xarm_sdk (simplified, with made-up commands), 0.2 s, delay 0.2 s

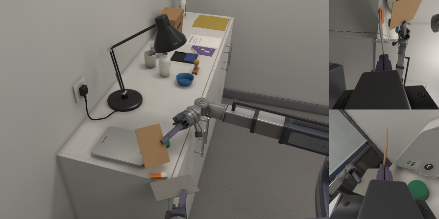R 727 -22 931, 41 90 -12, 60 -37 -71, 1. L 599 159 895, 13 -95 -27, 16 -25 96, 1. Camera 478 756 1725, 23 -75 -62, -95 -30 0
right.set_servo_cartesian([727.4, -22.3, 930.8, -99.4, -44.2, -18.0])
right.set_gripper_position(9)
left.set_servo_cartesian([599.1, 158.9, 894.5, 105.7, 7.0, 9.6])
left.set_gripper_position(9)

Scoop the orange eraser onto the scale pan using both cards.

right.set_servo_cartesian([728.2, -24.9, 930.7, -99.2, -44.1, -18.2])
right.set_gripper_position(0)
left.set_servo_cartesian([599.1, 157.5, 894.4, 105.8, 7.0, 9.6])
left.set_gripper_position(2)
